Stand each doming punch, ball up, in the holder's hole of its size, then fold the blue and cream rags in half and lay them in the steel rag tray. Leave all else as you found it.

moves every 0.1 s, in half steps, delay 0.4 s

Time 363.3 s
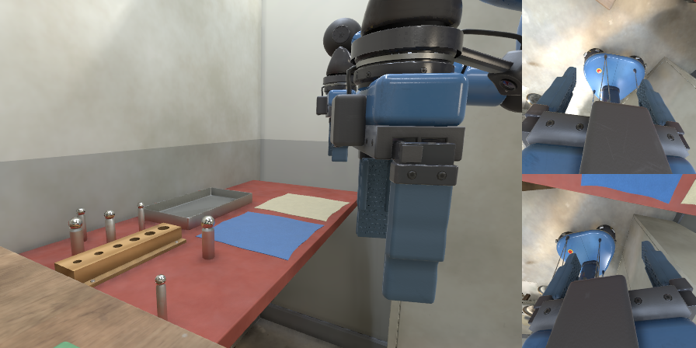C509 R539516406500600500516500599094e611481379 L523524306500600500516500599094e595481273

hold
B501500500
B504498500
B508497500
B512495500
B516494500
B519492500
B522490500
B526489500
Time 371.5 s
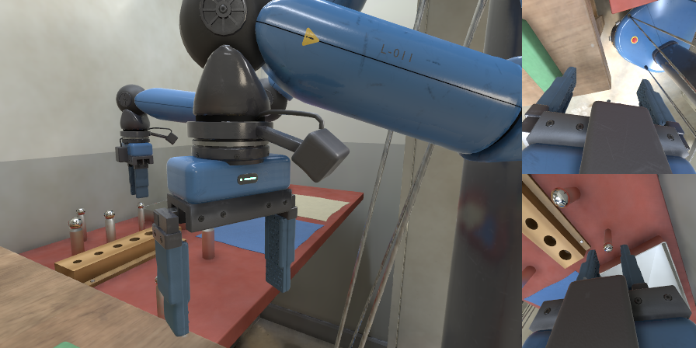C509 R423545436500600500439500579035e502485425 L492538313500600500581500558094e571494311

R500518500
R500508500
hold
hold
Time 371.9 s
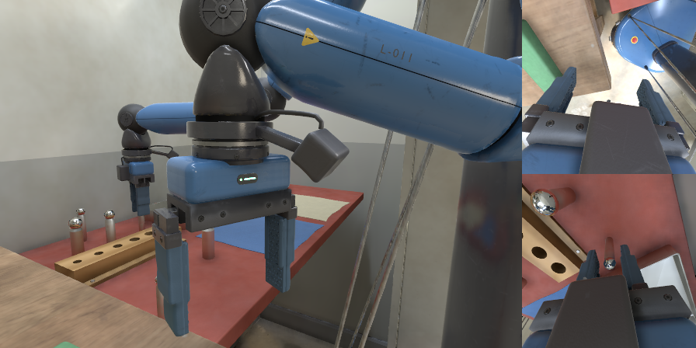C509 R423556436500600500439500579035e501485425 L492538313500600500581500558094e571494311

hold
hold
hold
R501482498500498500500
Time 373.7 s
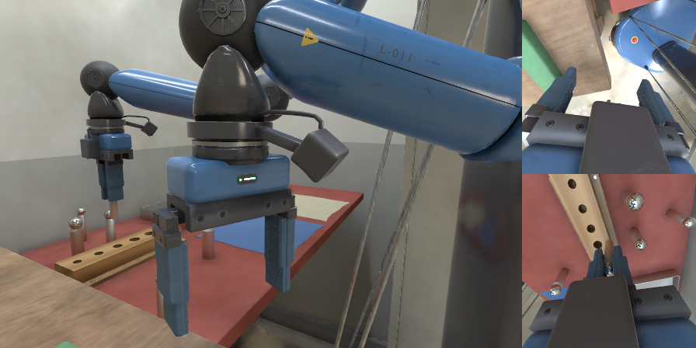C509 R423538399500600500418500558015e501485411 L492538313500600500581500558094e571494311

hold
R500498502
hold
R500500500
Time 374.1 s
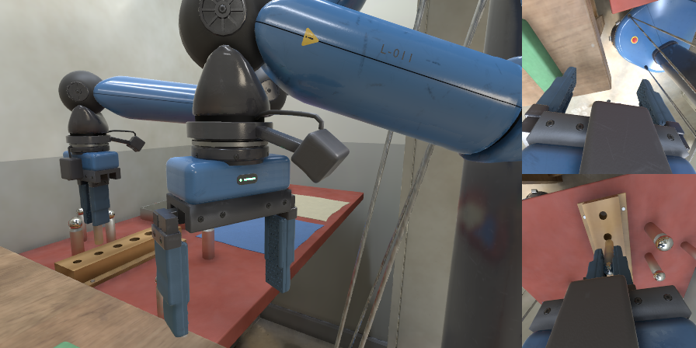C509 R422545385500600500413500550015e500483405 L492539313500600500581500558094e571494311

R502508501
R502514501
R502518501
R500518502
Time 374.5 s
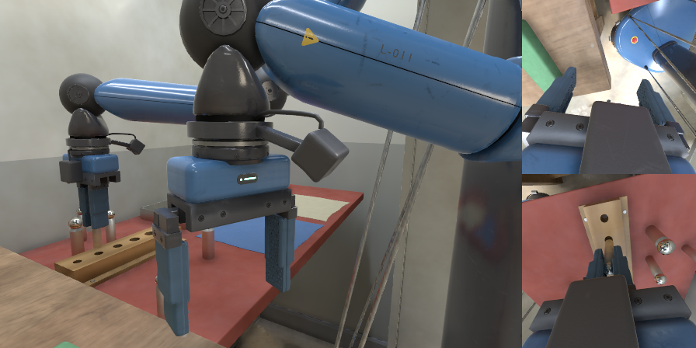C509 R423546385500600500413500549015e500483405 L492538313500600500581500558094e571494311

R500520500
R500524500
R500526500
R500524500
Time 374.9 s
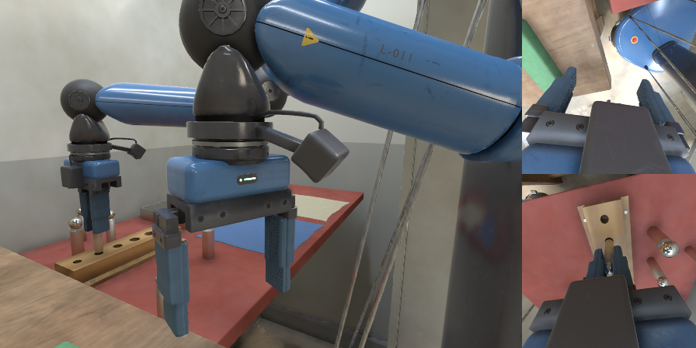C509 R423549385500600500413500549015e500483405 L492538313500600500581500558094e571494311

R500512500
R500502500
hold
hold
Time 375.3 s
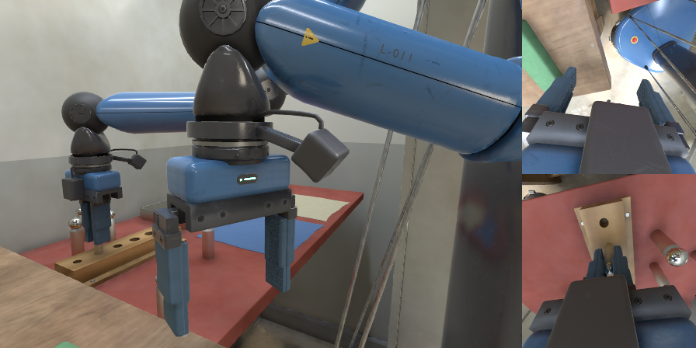C509 R423554385500600500413500549015e499483405 L492538313500600500581500558094e571494311

R502500500500500498516
hold
R500500500500500500500
hold
hold
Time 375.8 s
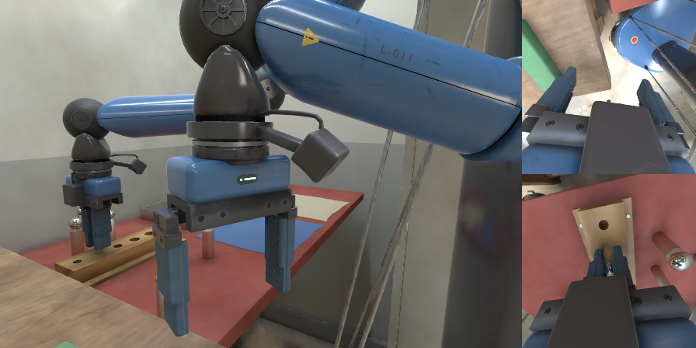C509 R423556385499600500413499549015e499483405 L492538313500600500581500558094e571494311

hold
R500490500
R500474500
R502452500
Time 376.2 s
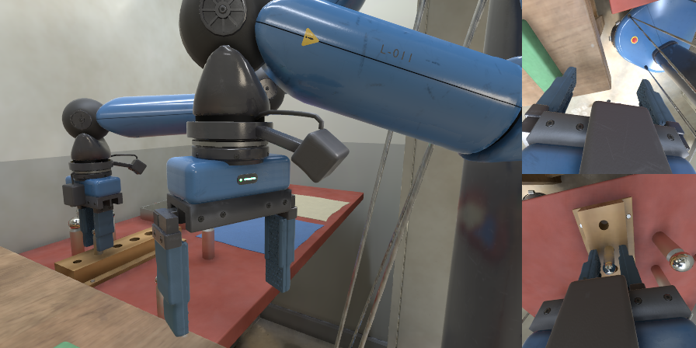C509 R423556385500600500413500549031e499482405 L492538313500600500581500558094e571494311

R503426497
R519426483
R545448458
R563474439
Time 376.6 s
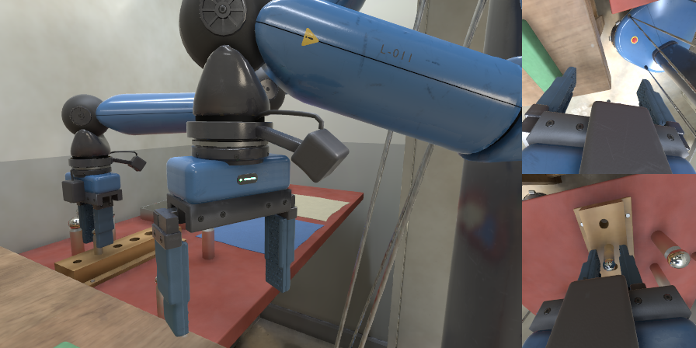C509 R423553385500600500413500549031e499483405 L492538313500600500581500558094e571494311

R572492431
R576502430
R574508431
R572510431
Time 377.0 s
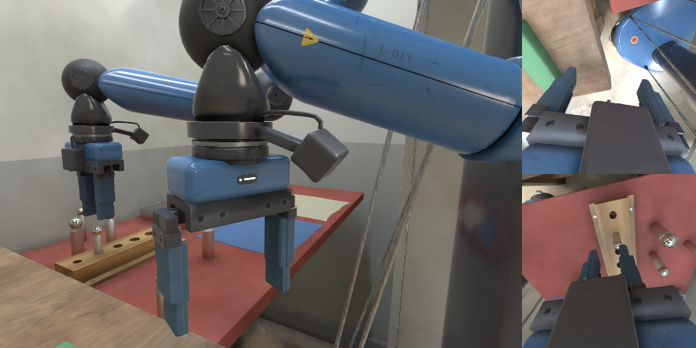C509 R427539381500600500413500550031e504486404 L492538313500600500581500558094e571494311

R572514433
R572516433
R570516433
R558512443
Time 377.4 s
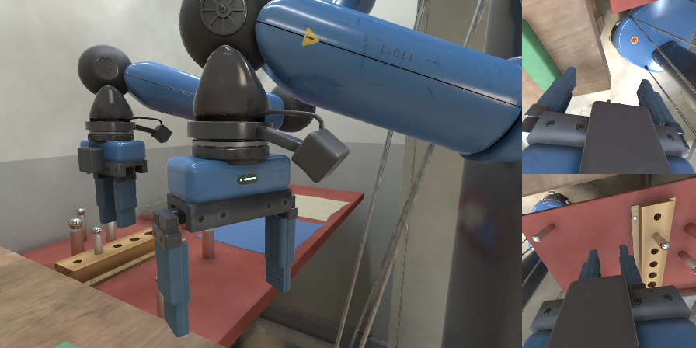C509 R443539365499600500413499549031e515491400 L492538313500600500581500558094e571494311

R542508461
R523504478
hold
R502500500
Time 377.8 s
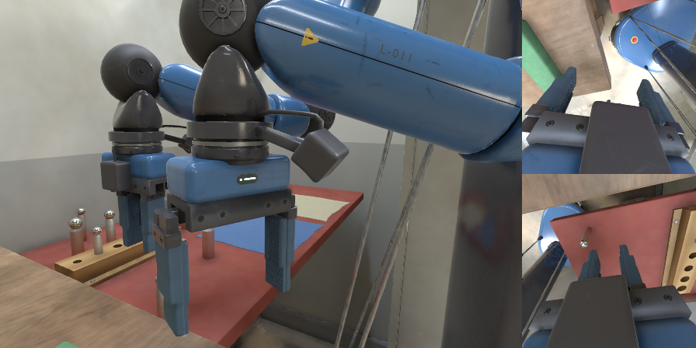C509 R459542350500600500413499550031e523494397 L492538313500600500581500558094e571494311

hold
hold
R500514500
R498530500
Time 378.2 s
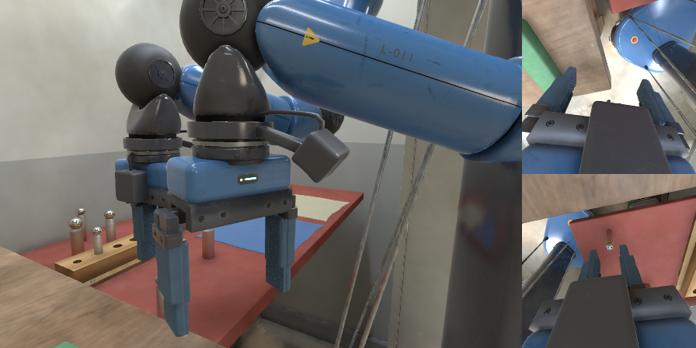C509 R465543345500600500413500550031e526494396 L492538313500600500581500558094e571494311

R498548500
R500558500
R500550500
R500534500500500500476
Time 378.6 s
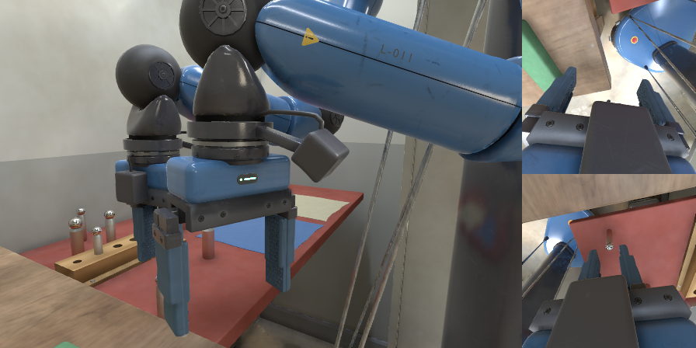C509 R465545345500600500413500549031e526494396 L492538313500600500581500558094e571494311

R500518500
R500506500
hold
hold
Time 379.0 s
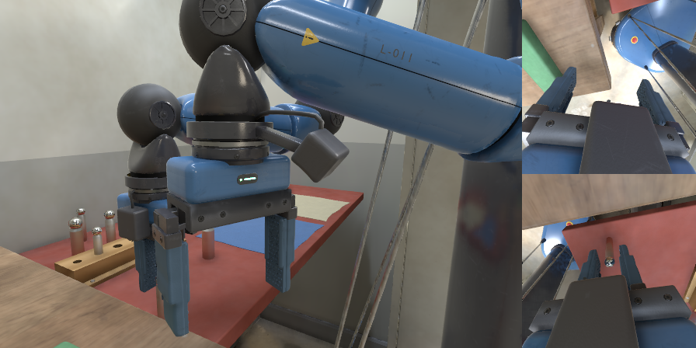C509 R465556345500600500413500549031e526494396 L492538313500600500581500558094e571494311

hold
hold
R500500500
hold
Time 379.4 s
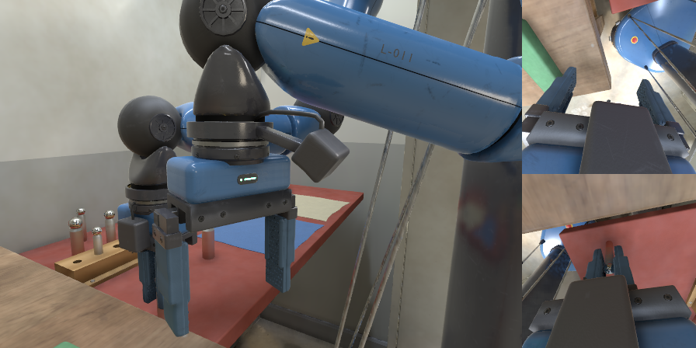C509 R465558345500600500413500549014e526494396 L492538313500600500581500558094e571494311

hold
R495486503
R486472510
R461464526
R436462542
R424460550
R420462552
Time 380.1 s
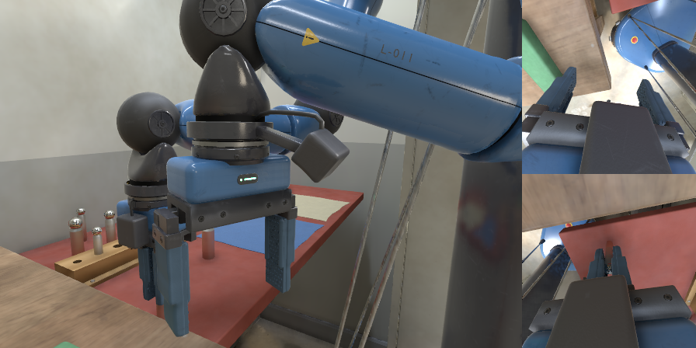C509 R464556345500600500413500549013e526494396 L492538313500600500581500558094e571494311

R419466555
R419472555
R419480555
R417486555
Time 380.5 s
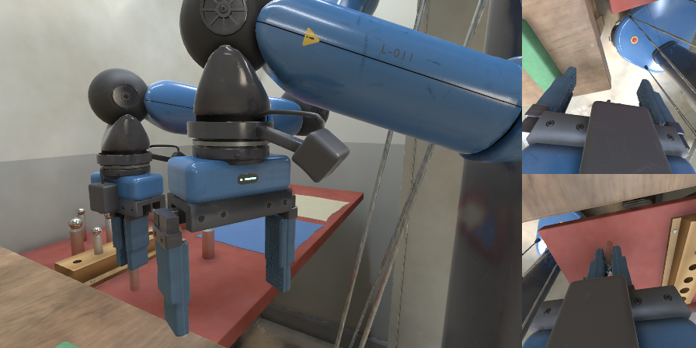C509 R450548354500600500413500549013e519492397 L492538313500600500581500558094e571494311

R417494555
R422500550
R446512534
R475522516
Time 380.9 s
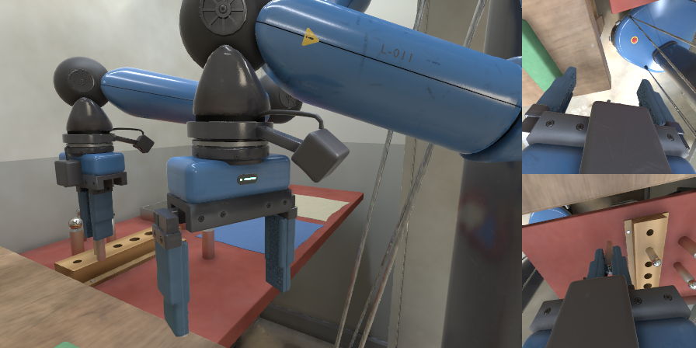C509 R432543367501600500413501549013e507486398 L492538313500600500581500558094e571494311

R495518505
hold
hold
hold
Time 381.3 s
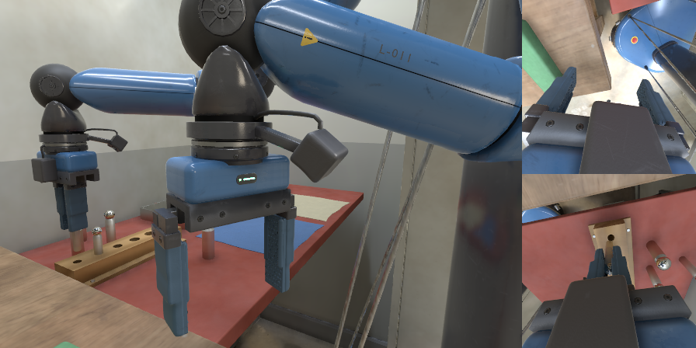C509 R418545376501600500413501550013e494477400 L492539313500600500581500558094e571494311

R500508498
R500516498
R500516498
R502516500
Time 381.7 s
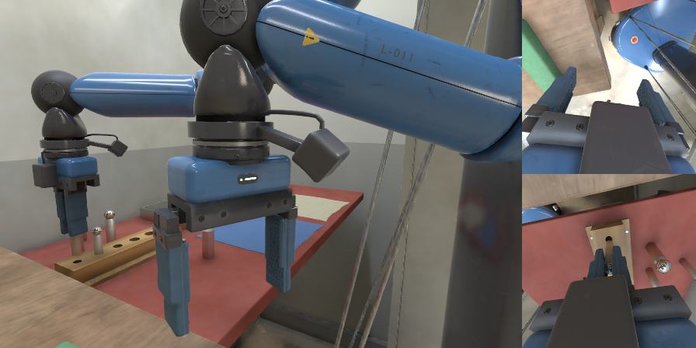C509 R418546376500600500413500550013e493477400 L492538313500600500581500558094e571494311

R502522500
R502526500
R500526500
R500522500
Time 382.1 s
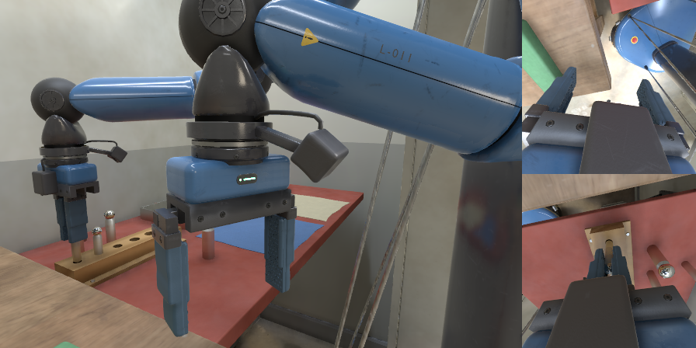C509 R418549376500600500413500550013e493476400 L492538313500600500581500558094e571494311

R500512500
hold
hold
hold
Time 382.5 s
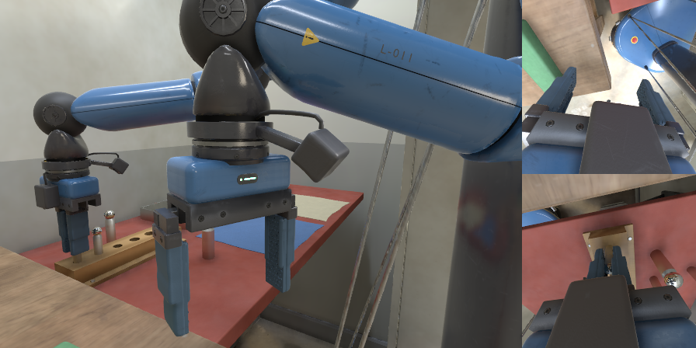C509 R418555376500600500413500549013e491475399 L492538313500600500581500558094e571494311

R500500500500500500516
hold
hold
hold
hold
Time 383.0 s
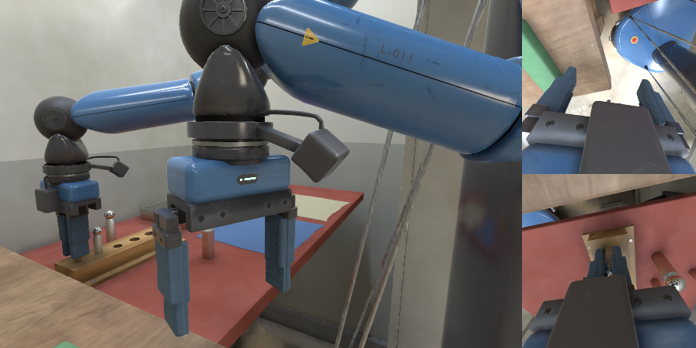C509 R418556376500600500413500550013e491474399 L492538313500600500581500558094e571494311

hold
R500498500
R500484500
R500464500
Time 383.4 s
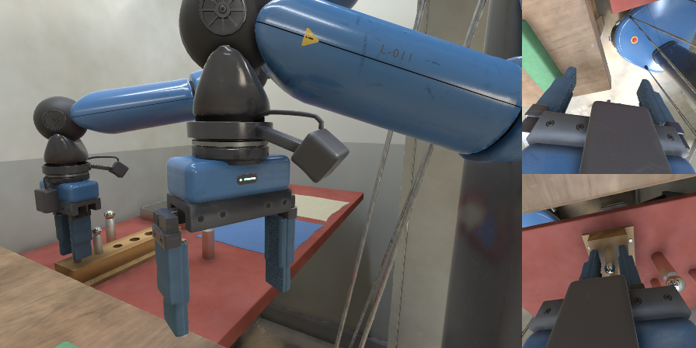C509 R418556376500600500413500550029e490474399 L492538313500600500581500558094e571494311

R502438501
R509420504
R539434515
R569460528
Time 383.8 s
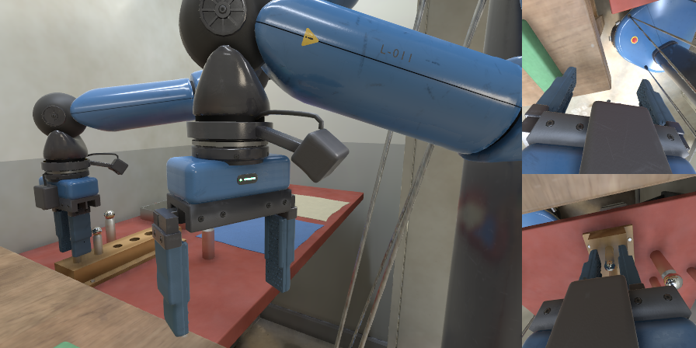C509 R418554376500600500413500550029e491474399 L492538313500600500581500558094e571494311

R585484537
R586496539
R567502531
R544502520
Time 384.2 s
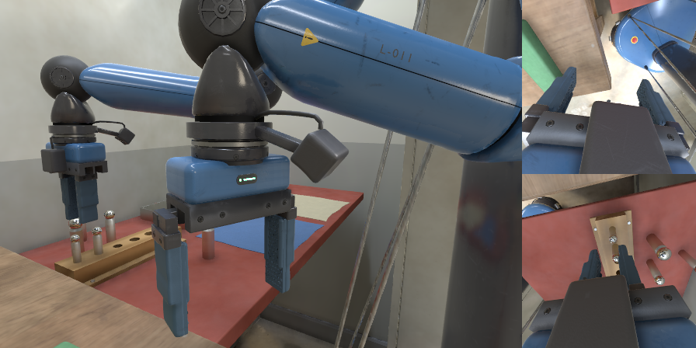C509 R423539378500600500413500549029e498481401 L492539313500600500581500558094e571494311

R521502509
hold
hold
hold
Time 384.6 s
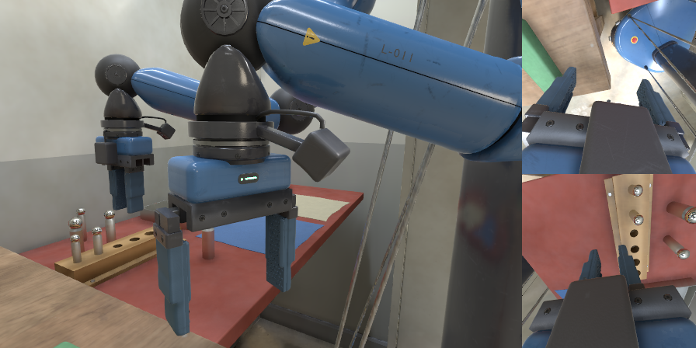C509 R439538385499600500413500549029e514492407 L493538313500600500581500558094e571494312

hold
B501500494
B502500484
B504500471
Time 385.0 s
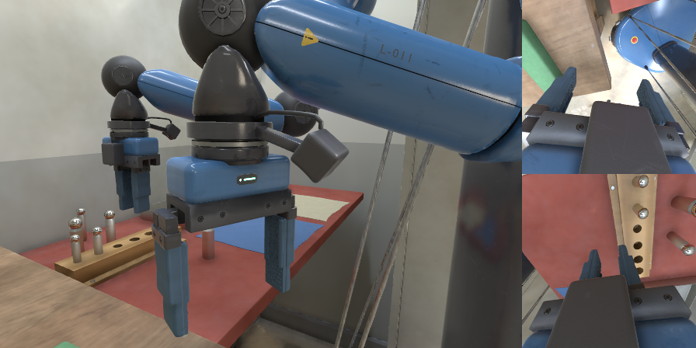C509 R441538386500600500413500549029e516493408 L492539313500600500581500558094e571494311

B506499461
B507499451
B508499442
B509499435
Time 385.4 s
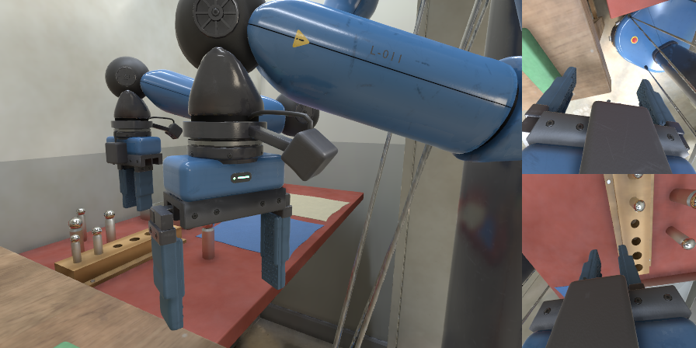C509 R441538390500600500415500552029e517493409 L490538315500600500583500556094e569494311

B510499430
B510499427
B510499424
B511499423
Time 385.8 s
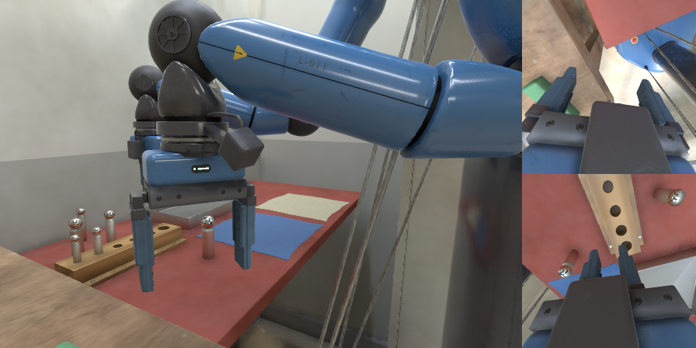C509 R444538410500600500424500565029e521493416 L480538329500600500591500542094e559494312

B511499425
B510499428
B509499433
B508499441
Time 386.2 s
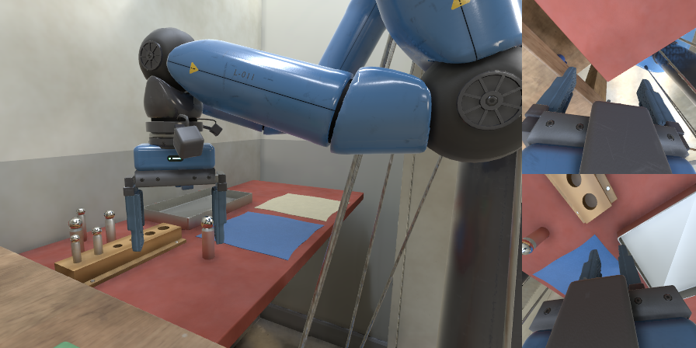C509 R453538437500600500441500581029e530493426 L471539350500600500598500520094e544494316

B507500449
B506500458
B504500468
B503500480
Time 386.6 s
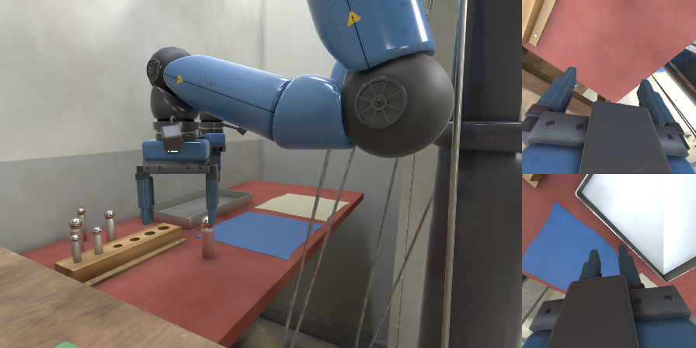C509 R468539461500600500460500591029e541493433 L466539371500600500600500499094e530494322

B501500492
hold
hold
hold
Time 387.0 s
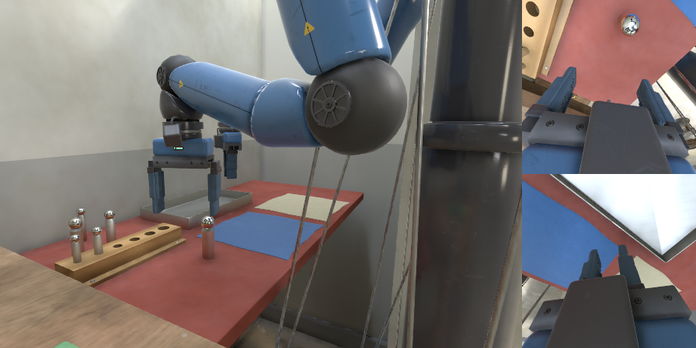C509 R478538472500600500471500596029e548493436 L465539383500600500599500487094e522494328

hold
hold
L500500500500500500460
L500500500500500500460
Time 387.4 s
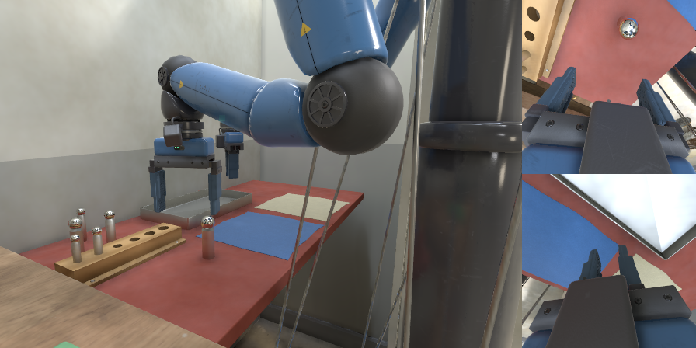C509 R478538472500600500471500596029e548493436 L465538384500600500599500486094e521494328

L500500500500500500460
hold
L500498500500500500460
L500498500500500500460
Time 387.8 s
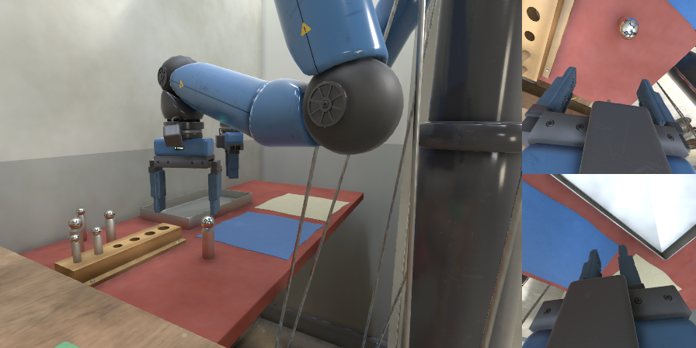C509 R478538472500600500471500596029e548493436 L465539384500600500599500486094e521494328

hold
hold
hold
hold
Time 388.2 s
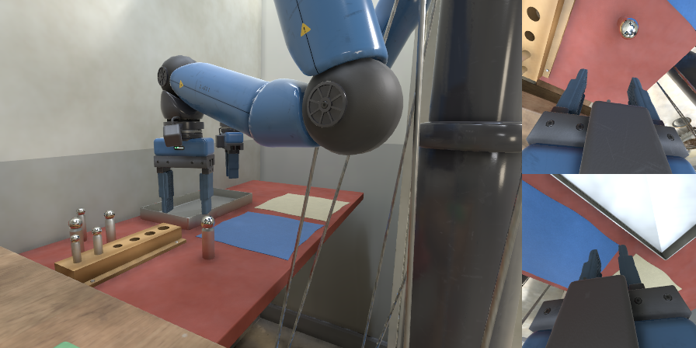C509 R478538472500600500471500596029e548493436 L465538384500600500599500486056e521494329

L493500503500498500500
L478502512502492501500
L453502525502482501500
L427504539504472500500
L409504549506468502500
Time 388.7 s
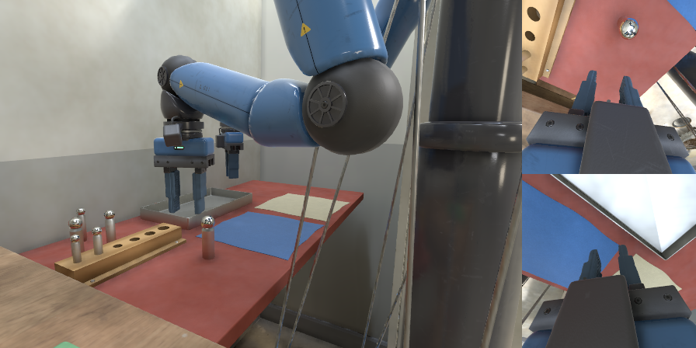C509 R478538472500600500471500596029e548493436 L465538384500600500599500486037e521494329

L403504552505466503500
L400504552503464502500
L403504552505464503500
L404504550505464503500
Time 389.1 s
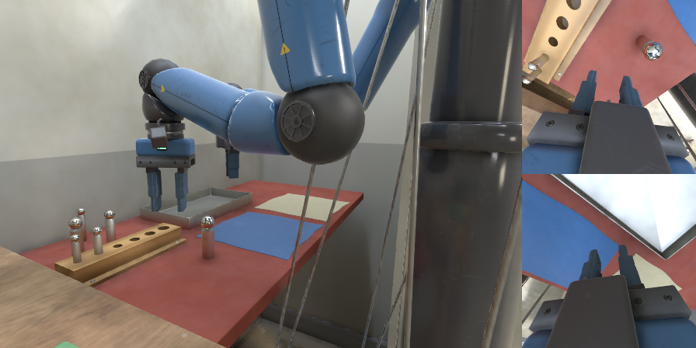C509 R478538472500600500471500596029e548493436 L453539390500600503600500502037e515497337

L404504550505464503500
L403504552505464503500
L403504552505464503500
L403504552506464502500
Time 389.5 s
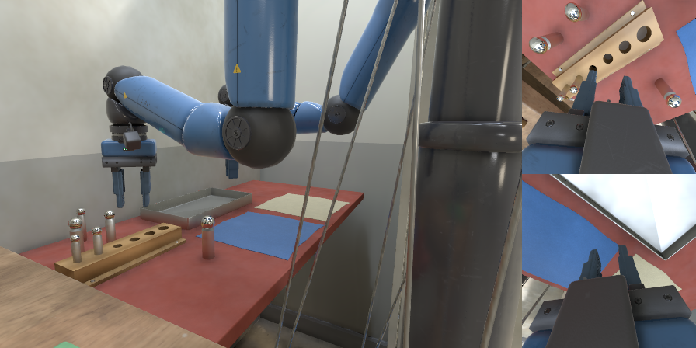C509 R478538472500600500471500596029e548493436 L431540402497600505596501529037e498501352

L404502550508464503500
L417502544505470503500
L440502531503478502500
L465500518503486502500
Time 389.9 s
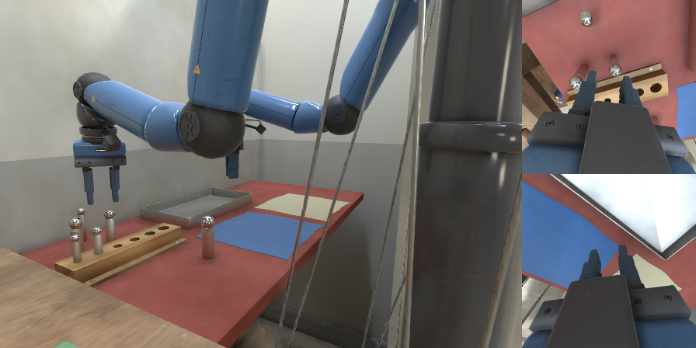C509 R478538472500600500471500596029e548493436 L410542413494600508584501554037e481499364

L486500507
hold
hold
hold
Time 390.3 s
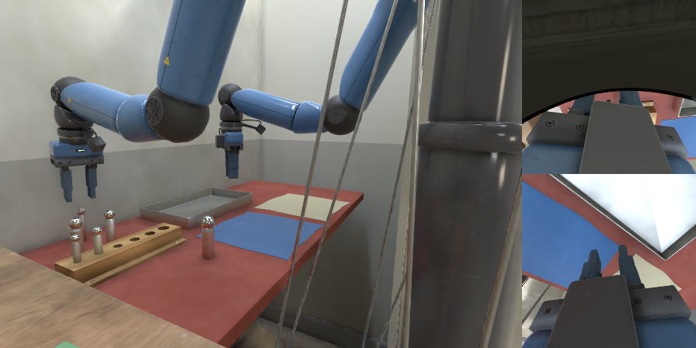C509 R478538472500600500471500596029e548493436 L393542421491599509571500571037e466494373

hold
L502514501
L502532501
L503550499
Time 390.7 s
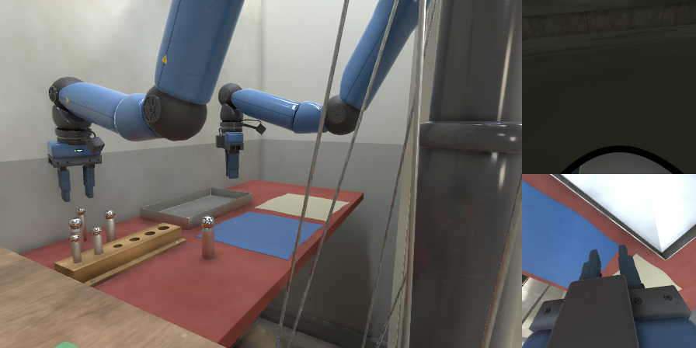C509 R478538472500600500471500596029e548493436 L392542422490599510570500571037e465493373

L503560499
L502552501
L502534501499500502472
L500518500
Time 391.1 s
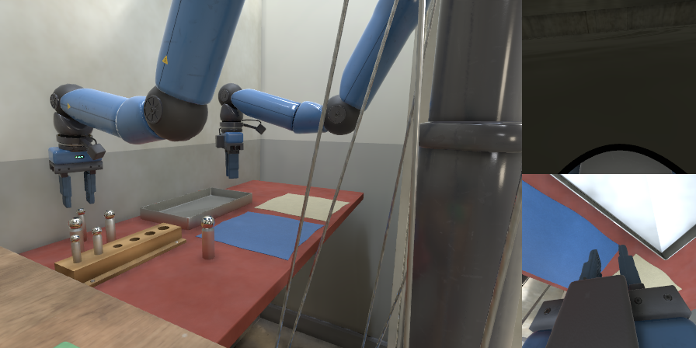C509 R478538472500600500471500596029e548493436 L393547422490599510570500571037e465493373

L501506498500500500500
L500500500
hold
hold
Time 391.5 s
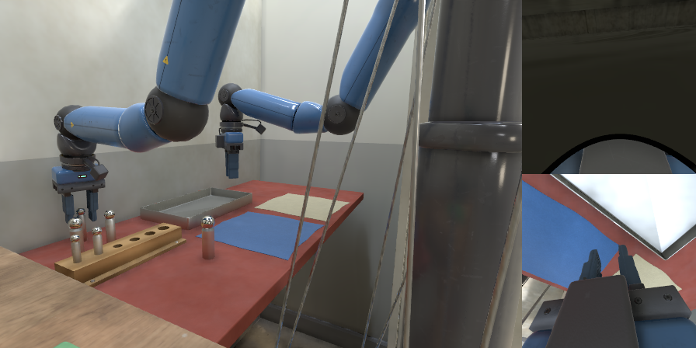C509 R478538472500600500471500596029e548493436 L393557422490599509570500571037e466494373

hold
hold
hold
L501484498500504500500
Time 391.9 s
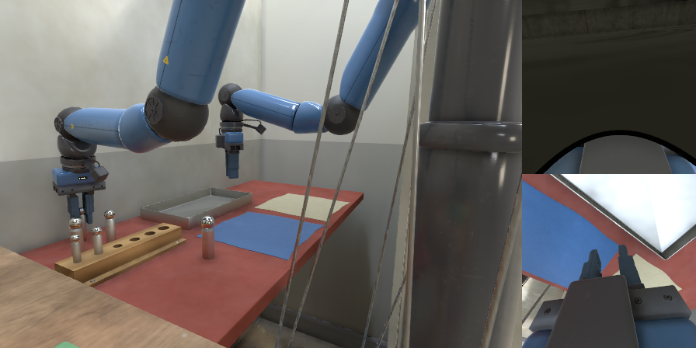C509 R478538472500600500471500596029e548493436 L393558422490599510570500571018e466494373

L504470498500512500500
L511458490500522500500
L519450486500530500500
L522446483500534500500
L522446483500536500500
L524450482500536500500
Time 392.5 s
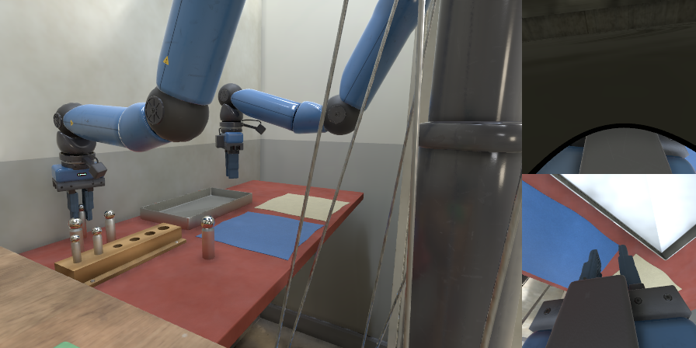C509 R478538472500600500471500596029e548493436 L393555422491599510573500568018e466494373

L527456480498536499500
L530462476500536500500
L533468474501536498500
L538478470499534497500
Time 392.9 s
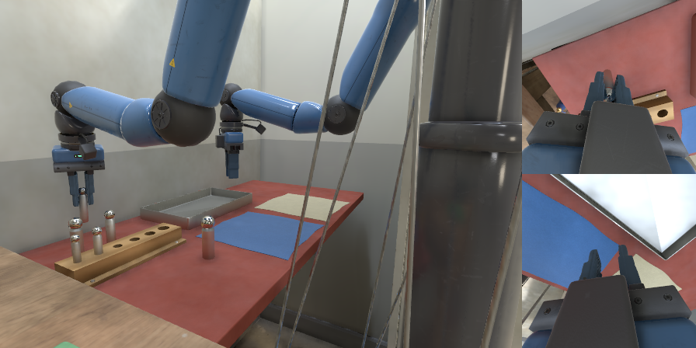C509 R478538472500600500471500596029e548493436 L398543419493599512588500548018e469495370

L542484468500534500500
L544492464500536500500
L545498463500536500500
L544506464500536500500
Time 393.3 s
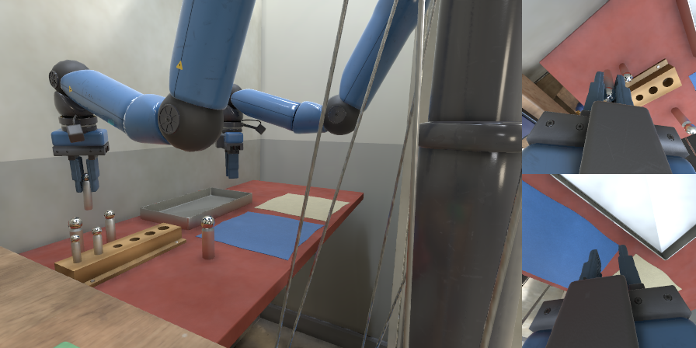C509 R478538472500600500471500596029e548493436 L404535414497599514598500522018e473497367

L543512466498536499500
L540522467498536499500
L539530468500536500500
L537536472500534500500
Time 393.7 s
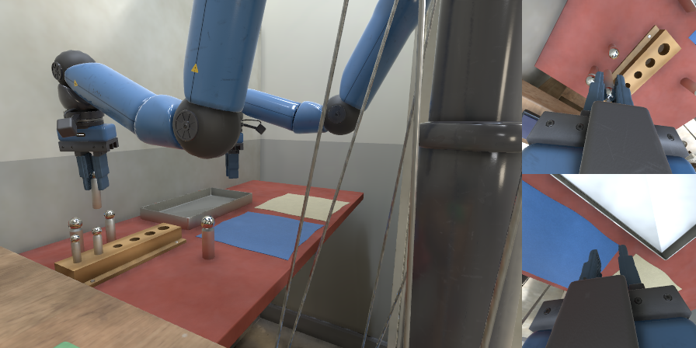C509 R478538472500600500471500596029e548493436 L414533406501599514600500495018e480499362

L533538474500532500500
L522532481500524500500
L512524489500514500500
L505512496
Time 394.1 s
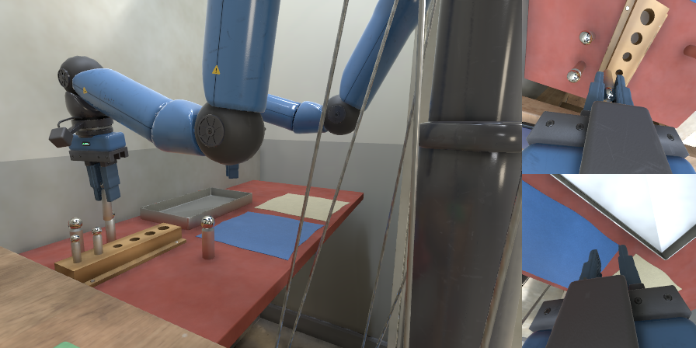C509 R478538472500600500471500596029e548493436 L423538399505599513595500468018e489501357

hold
hold
hold
hold
